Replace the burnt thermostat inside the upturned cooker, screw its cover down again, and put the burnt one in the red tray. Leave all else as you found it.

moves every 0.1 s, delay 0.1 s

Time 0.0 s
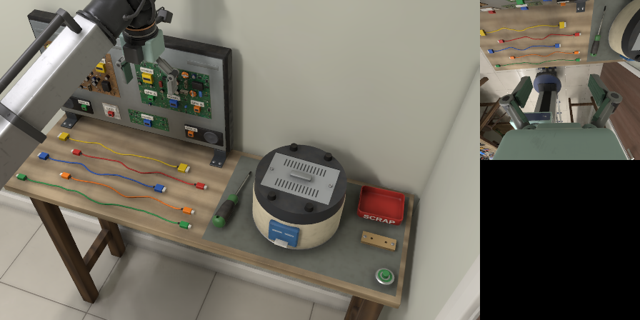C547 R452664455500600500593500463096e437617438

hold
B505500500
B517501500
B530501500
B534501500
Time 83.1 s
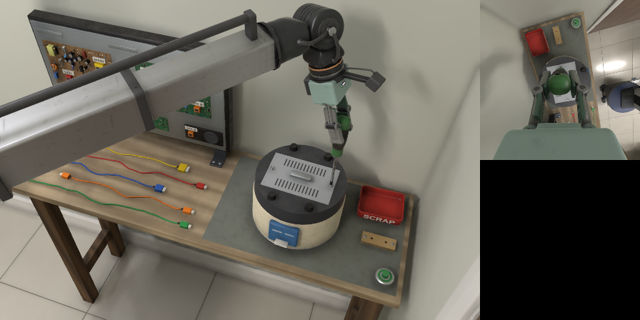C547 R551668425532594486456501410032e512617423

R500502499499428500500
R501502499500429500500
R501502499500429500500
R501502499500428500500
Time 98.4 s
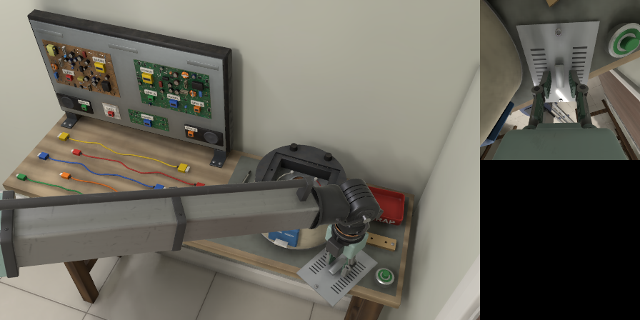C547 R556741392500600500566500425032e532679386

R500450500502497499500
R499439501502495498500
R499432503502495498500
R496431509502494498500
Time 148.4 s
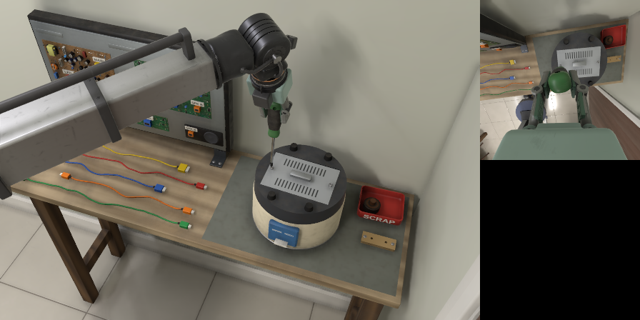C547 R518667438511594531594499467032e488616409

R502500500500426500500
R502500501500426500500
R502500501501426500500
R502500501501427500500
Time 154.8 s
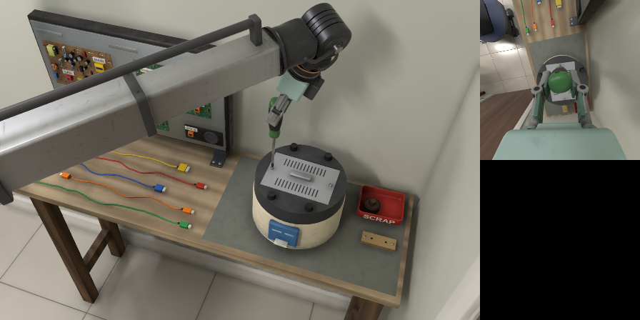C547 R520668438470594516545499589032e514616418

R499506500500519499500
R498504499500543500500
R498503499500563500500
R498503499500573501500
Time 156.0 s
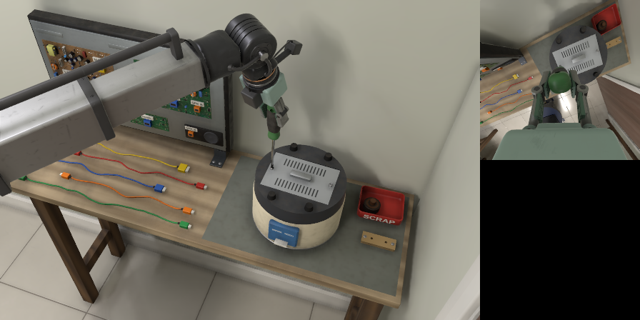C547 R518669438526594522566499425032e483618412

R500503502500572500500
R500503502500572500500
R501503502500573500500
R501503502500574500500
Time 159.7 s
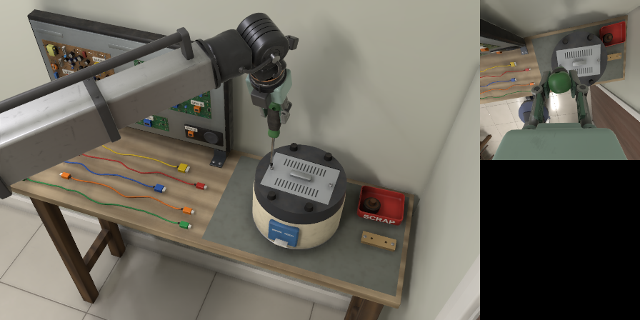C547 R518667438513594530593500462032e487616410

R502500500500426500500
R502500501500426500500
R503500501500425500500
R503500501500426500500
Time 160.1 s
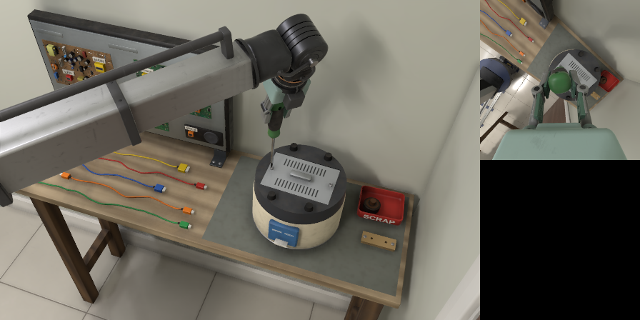C547 R519667438486594530589499545032e503616409

R502500501500441500500
R501502501500464501500
R500504500
R500507499
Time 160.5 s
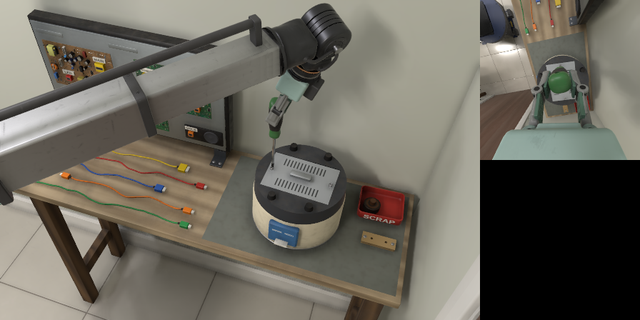C547 R520668438471594516546500589032e514616418

R499507500501514500500
R498505499500538499500
R497503499500560500500
R498503499499571500500
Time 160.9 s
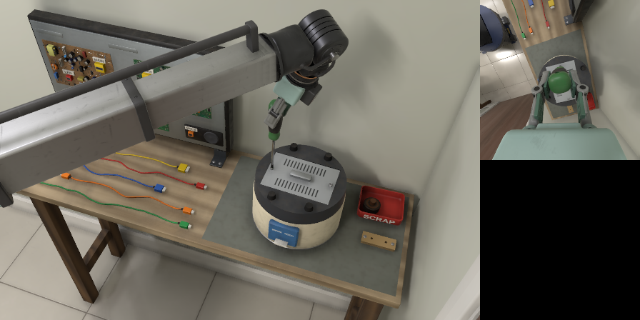C547 R519669438475594522564499577032e512617416

R498503499500575501500
R498503499500576501500
R498503500500576501500
R498503500500575501500
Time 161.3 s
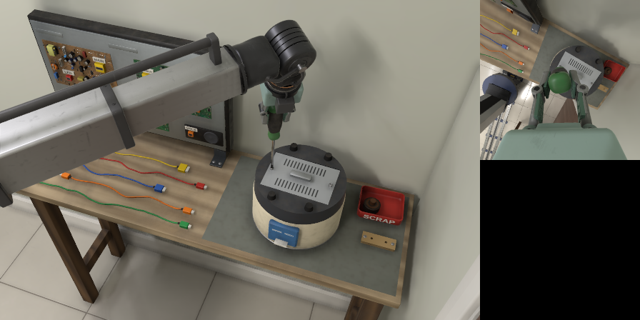C547 R518669438500594534600499503032e498618408

R498503501500573501500
R499503501500571501500
R499503501500570501500
R500503502500570501500
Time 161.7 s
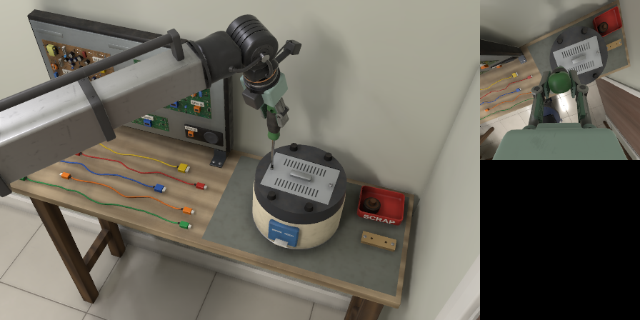C547 R518669438525594523569499428032e483618412

R500503502500570501500
R500503502500570501500
R500503502500571500500
R501503502500573500500
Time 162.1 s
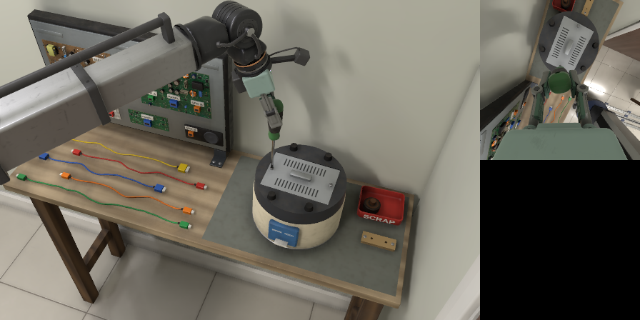C547 R518669439533594498497499400032e478618424

R501503502500575500500
R502503501500576501500
R502503501500577501500
R502503500500577501500
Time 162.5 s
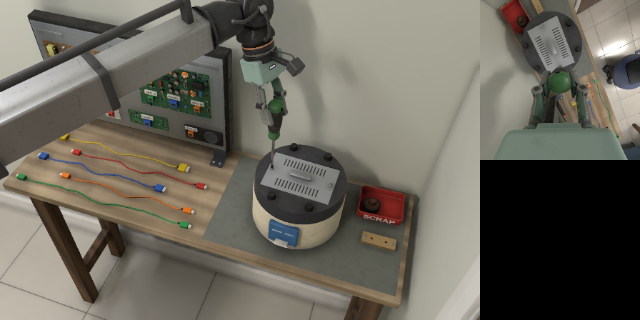C547 R518669439521594474423500437032e485618438

R502503500500577501500
R502503500500576501500
R502503500499572501500
R502503501499552501500
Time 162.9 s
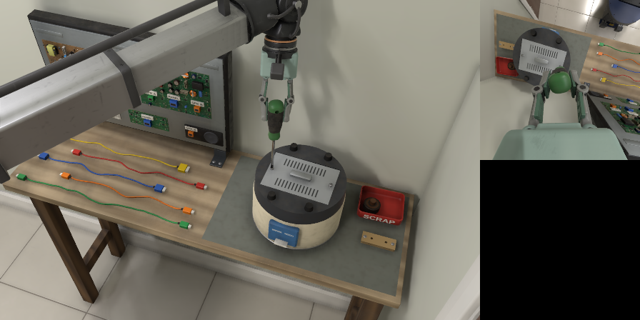C547 R519669439493595468402499519032e500617443

hold
hold
hold
R499503500500501500500
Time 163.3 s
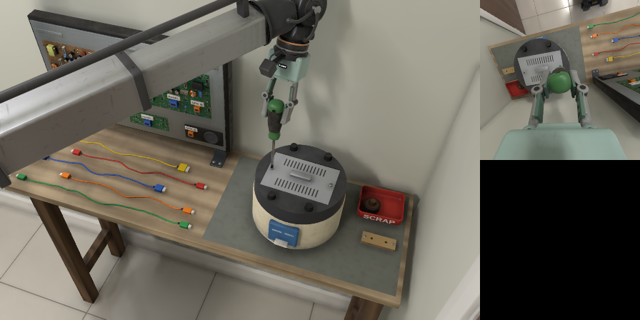C547 R519669439483594472414499551032e508617442

hold
hold
R500498500500496501500
R500494500500488501500
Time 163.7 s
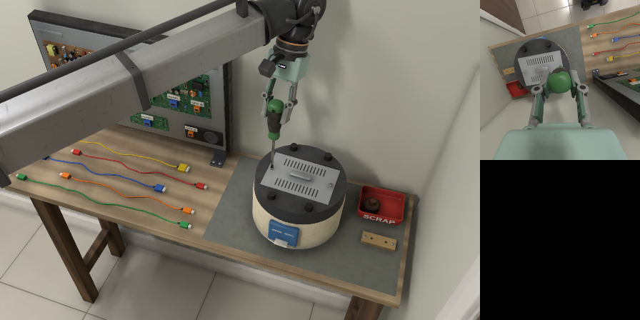C547 R519669439483594472414500551032e508617442

R499493500500468500500
R497494500500448500500
R497497500500434499500
R497499500500428500500
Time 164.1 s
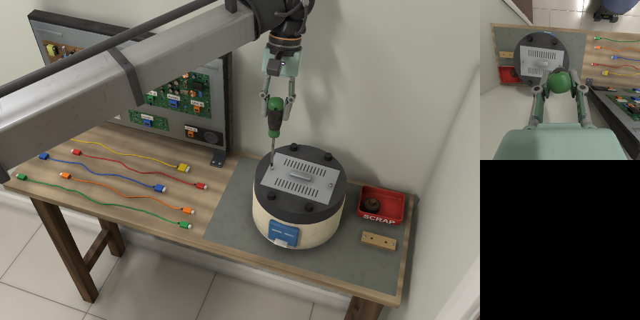C547 R519667440494594468401499514032e503616443

R498499499499427500500
R498499499499426500500
R499500498500426499500
R499500497500426500500
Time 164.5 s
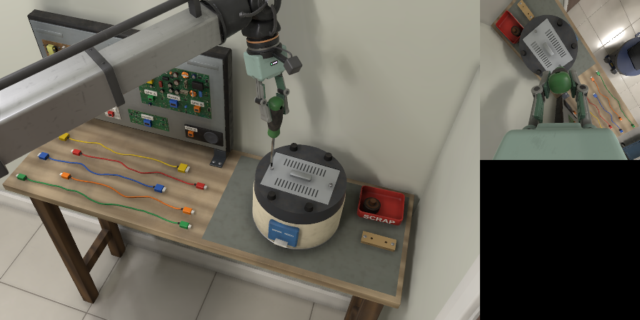C547 R518667439521594474424499435032e488616440

R499500497500426500500
R499500498500426500500
R499500498500427499500
R500499498500428499500
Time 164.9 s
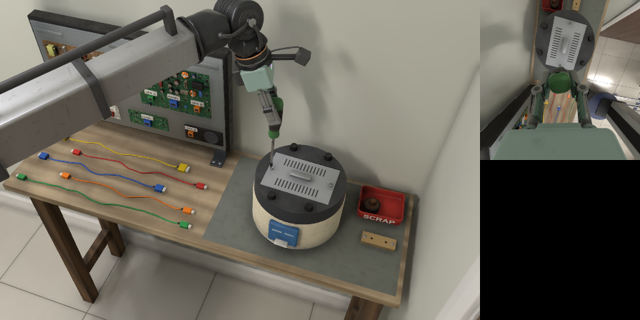C547 R518668439533595499499499400032e479616427

R501499498500429499500
R502499498500429499500
R502500498500429500500
R502500498500428500500
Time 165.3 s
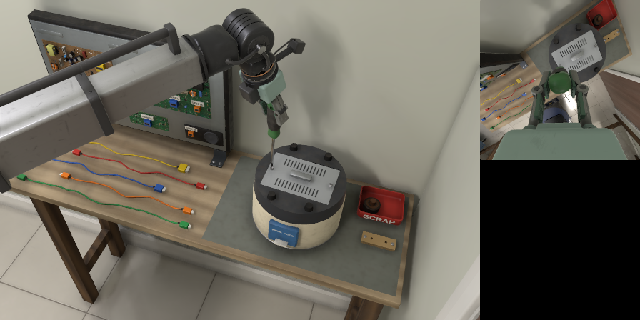C547 R518667438523594524573499431032e482616413

R503500499500427500500
R502500500500426500500
R503500500500425500500
R502500501501425500500
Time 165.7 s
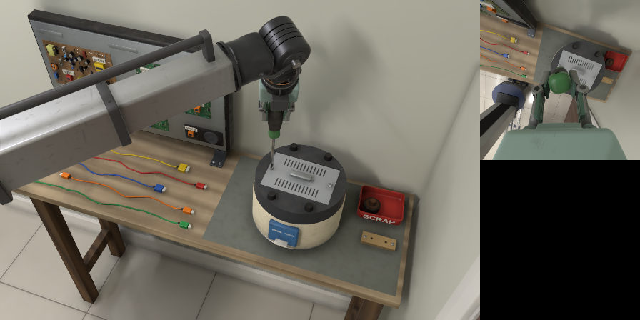C547 R519667437498594533600499508032e495616408

R502500501501426500500
R502500501500428500500
R502500501500445500500
R501502501500468500500
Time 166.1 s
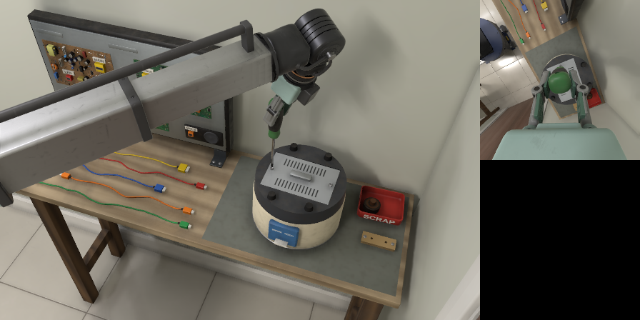C547 R519668438474594520560499580032e510616414

R500505500
R499507500500498500500
R499506500500517500500
R499504499500539500500
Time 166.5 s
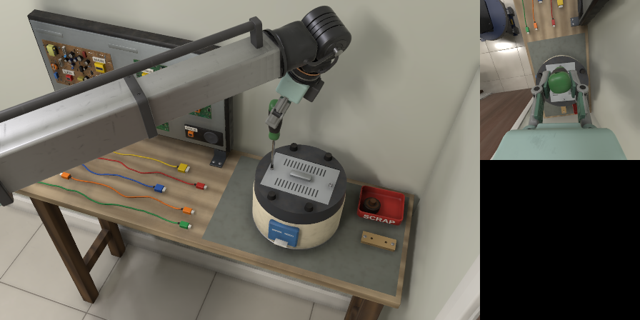C547 R519669438471594516545499589032e514617418

R498503498500557500500
R498503499500565500500
R498503499500568501500
R498503499500569501500
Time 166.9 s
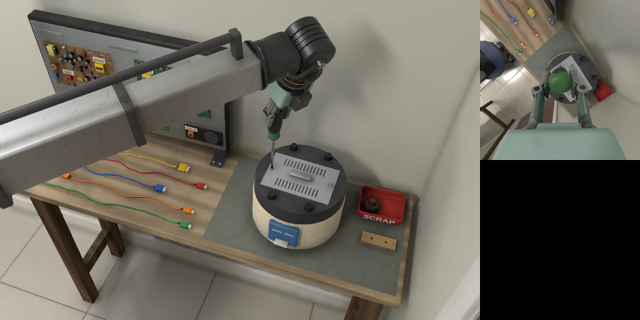C547 R519669438486594530588498547032e506618411

R499503500500569501500
R498503500500569501500
R498503501500569501500
R498503501500569501500
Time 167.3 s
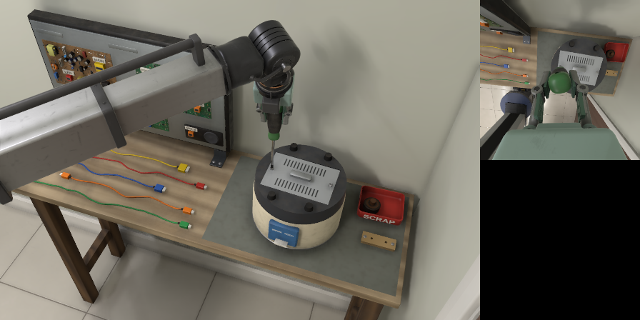C547 R518669438511594532596499471032e492618408

R498503501500568501500
R499503501500567501500
R499503501500551501500
R500503500500531501500
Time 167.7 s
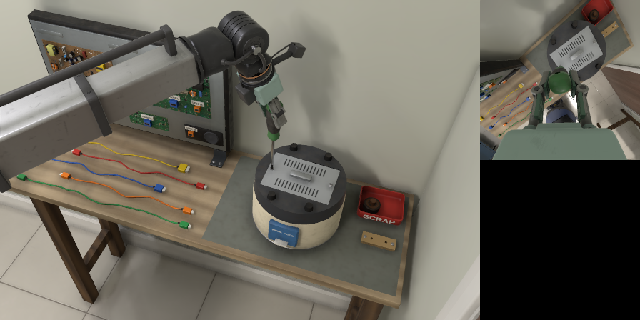C547 R517669438530594516549499413032e480618415

hold
hold
hold
R500503500
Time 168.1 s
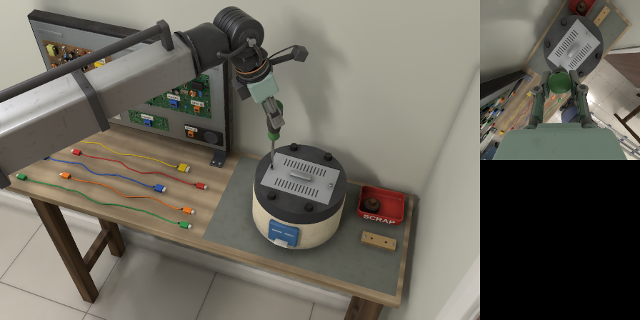C547 R517669438532594511533500406032e478618419

R500503500499507500500
R500503501499522501500
R500503501500537501500
R500503501500547501500
R500503501500545500500
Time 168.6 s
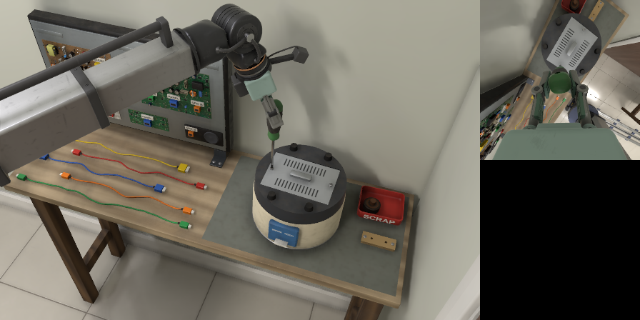C547 R517669438533594505516499401032e478618422

R500503501500531500500
hold
R500503500500507501500
hold
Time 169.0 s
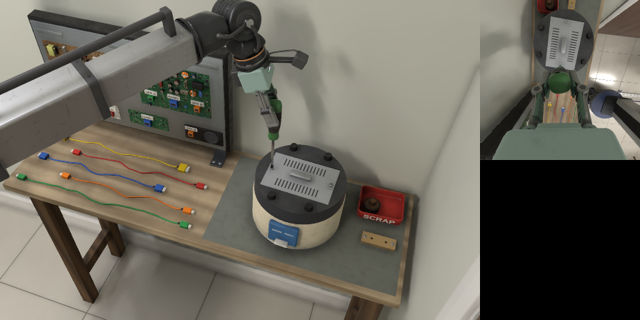C547 R517669439533594492479500402032e478618429

hold
R500503499500498501500
R500502499500493501500
R500496499500493501500
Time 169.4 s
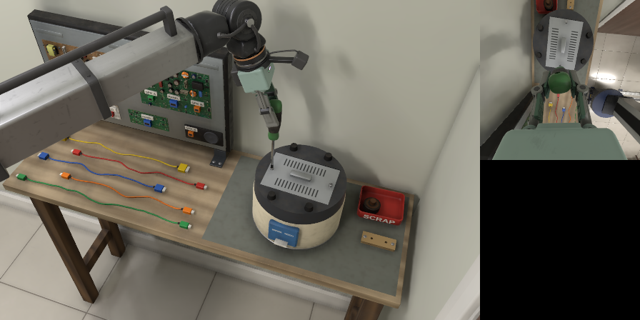C547 R517669439533594492478500402032e478618429

R500490499499491501500
R503488498499476500500
R507489496500456500500
R513492493501440500500
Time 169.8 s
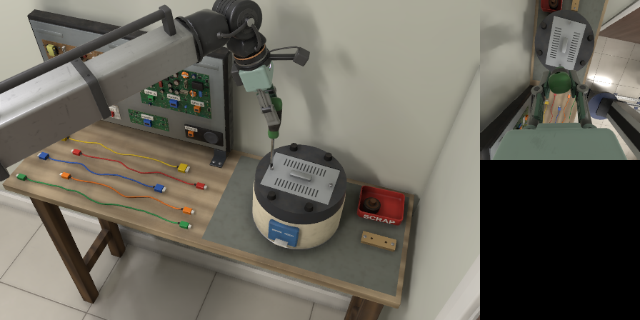C547 R517667439533594496491499400032e478616427

R519492490501433500500
R525492489500432499500
R529493488500432499500
R533496487500432499500
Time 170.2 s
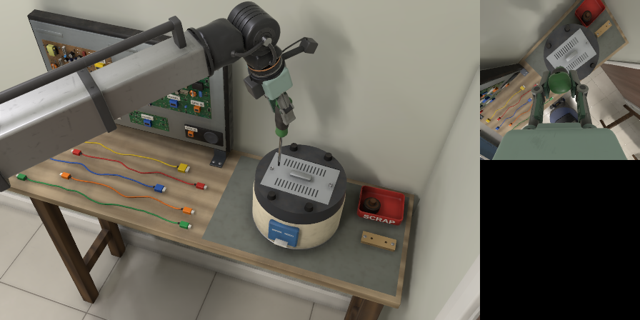C547 R523664436527594519559500419032e486614413

R536498486500431500500
R538499486500431500500
R539499486501431500500
R538500487501431500500
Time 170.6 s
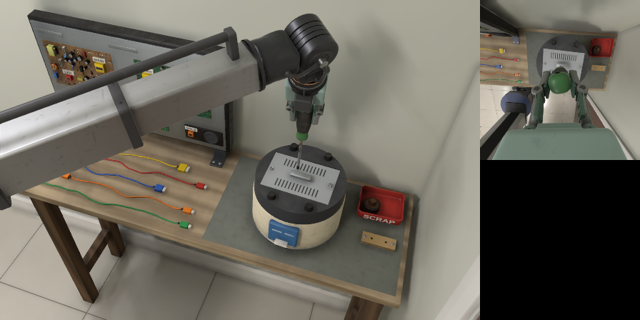C547 R534663431505594532599500485032e508612403

R536501487501430500500
R532501490500430499500
R527501492500430499500
R520500494500430499500
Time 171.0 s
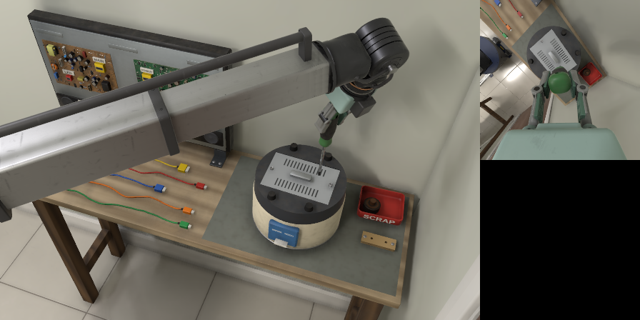C547 R547664427480594527579499561032e534612403

R514501496500433500500
R508503499500451501500
R504505500500473501500
R501506500500490500500
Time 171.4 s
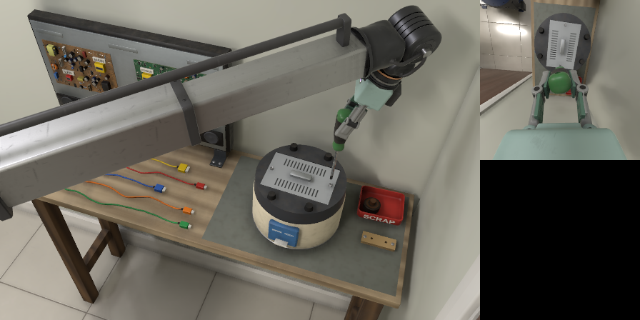C547 R552664425467594506516499599032e548613412

R500505499
R500503500
hold
hold
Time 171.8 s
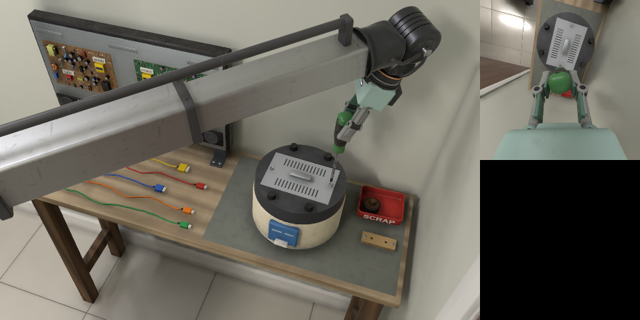C547 R553666425467594503508499600032e548614414

R500500500
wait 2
R500502500
R499505500
R499508500
R499508499500504500500
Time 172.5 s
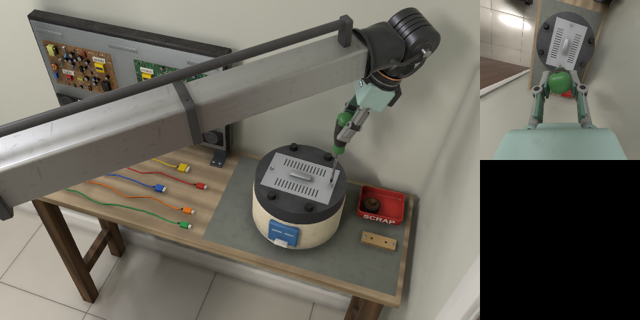C547 R553667425467594503508499600032e548615414

R499506499500524499500
R498504498500547500500
R498504498500565500500
R499503498500573501500
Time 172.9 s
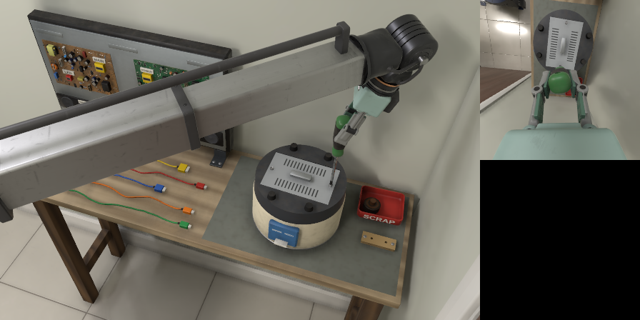C547 R552668425469595510529499596032e546616410

R498503499500576501500
R498503499500577501500
R497503500500577501500
R497503500500576501500
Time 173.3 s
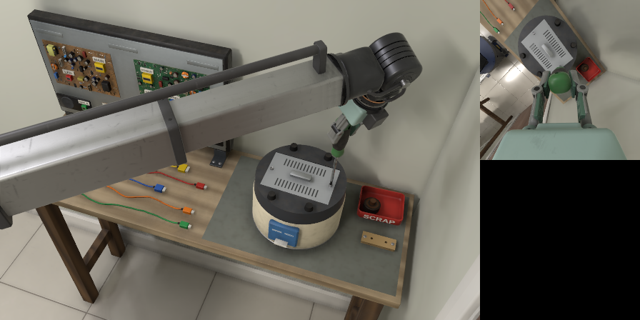C547 R552668424488594531591499541032e535617399

R498503501500575501500
R498503501500574501500
R498503501500573501500
R498503501500573501500
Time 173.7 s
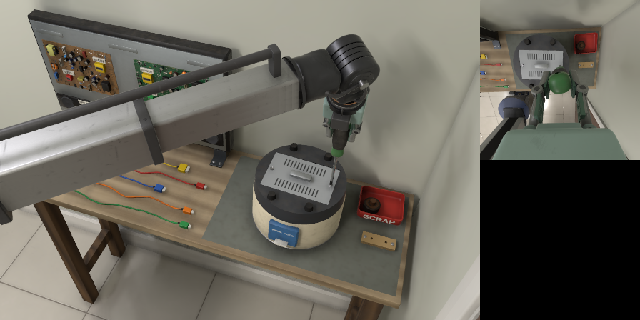C547 R551668424516594529590499457032e519617399

R499503502500573501500
R499503502501573501500
R500503502501573501500
R500503502501572501500
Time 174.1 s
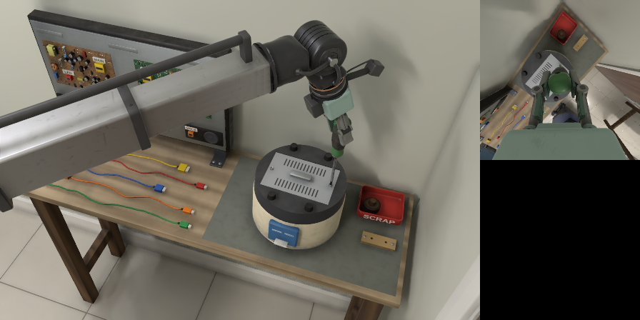C547 R550668425532594508528499404032e509617410

R501503502500573501500
R501503503500575501500
R501503502500576501500
R501503502500577500500
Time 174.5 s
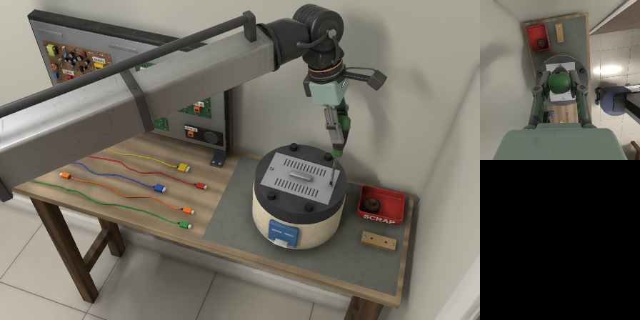C547 R550668425528594482447500415032e513617424

R502503501500576500500
R502503501500576501500
R503503500500576501500
R503503500500577501500
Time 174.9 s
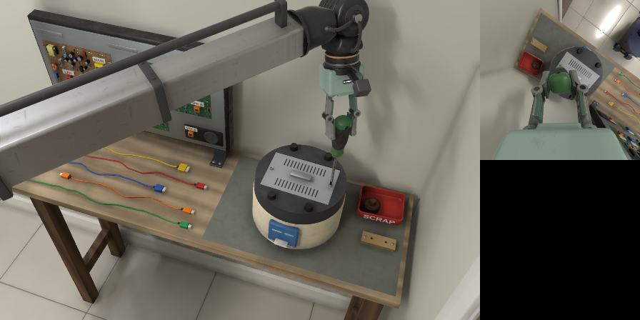C547 R551668426505595468401500486032e527617432

R502503500500562501500
R501503500500538501500
hold
hold
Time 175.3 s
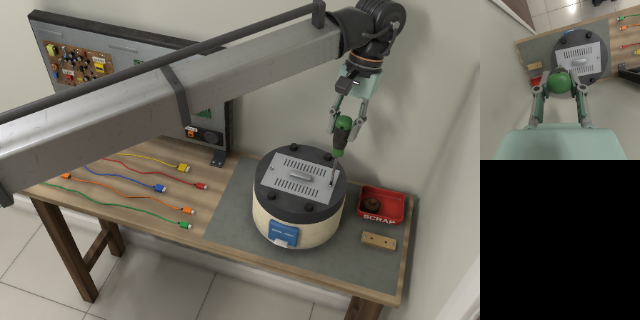C547 R552668426481595473417499556032e540617430

hold
hold
R499498501500495500500
R499494501500487500500
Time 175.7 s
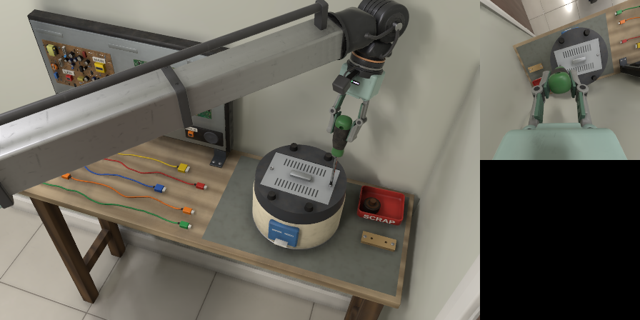C547 R552668426481595474419500559032e541617430

R498493501500467500500
R497493500500448500500
R497497500500434500500
R497499499499429500500
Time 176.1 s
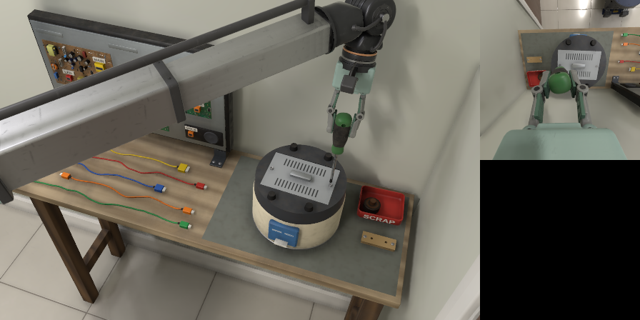C547 R551667426492595469403500523032e535615432

R498499499499427500500
R498499499499426500500
R498499499500426500500
R498500498500426500500
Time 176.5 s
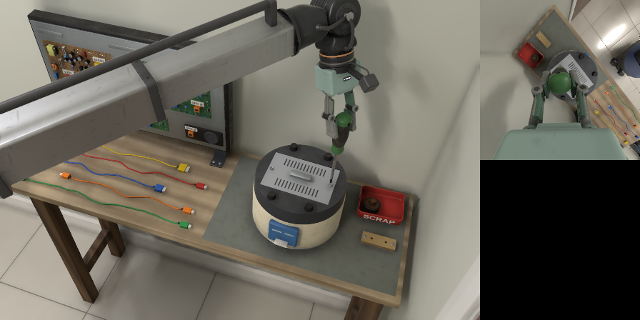C547 R551667426518595473418499442032e520615430

R499500497500426500500
R499500498500426499500
R500500498500427499500
R500500497500428499500
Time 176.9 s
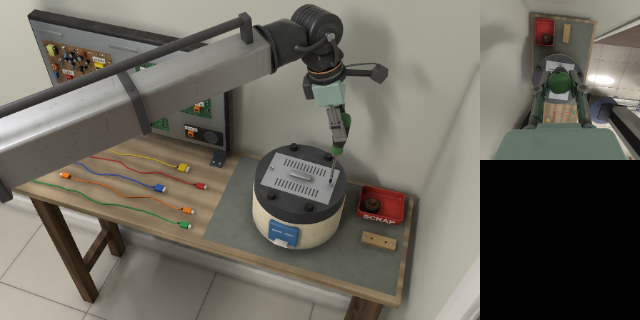C547 R550667425532595496490500401032e510615418

R501500498500429499500
R502500498500429500500
R502500498500429500500
R502500498500427500500
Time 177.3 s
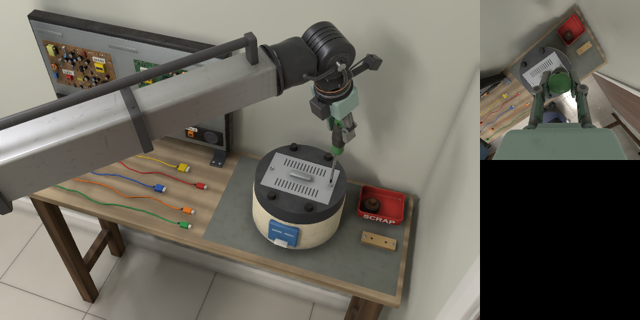C547 R550667424525595521566500425032e512615404

R502499499500426499500
R502499500500426499500
R502500500500426500500
R502500500500426500500
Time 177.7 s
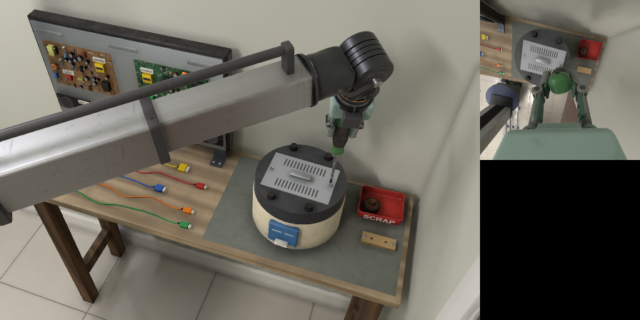C547 R551667424501595532600499500032e525615397

R502500501500426500500
R503500501501427500500
R502501501501445500500
R502502501500468500500
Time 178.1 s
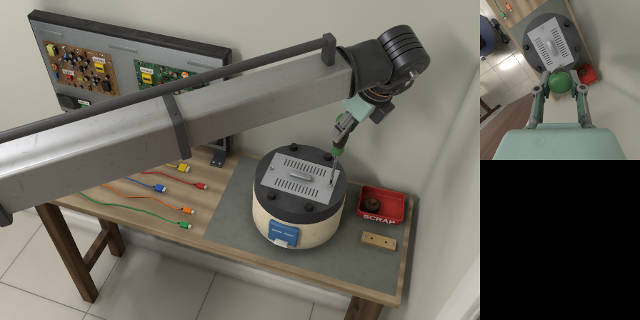C547 R552667424476595522566499575032e541615402

R500504500500488500500
R500506500500498500500
R499506499500519500500
R499504499500543500500
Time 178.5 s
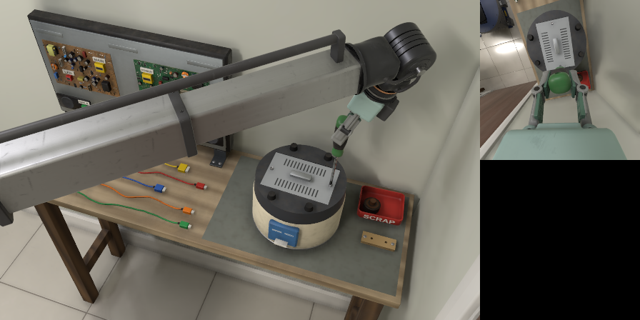C547 R552668424473594518553499585032e544616406

R497503499500563500500
R497503499500573500500
R497503500500576501500
R498503500500576501500
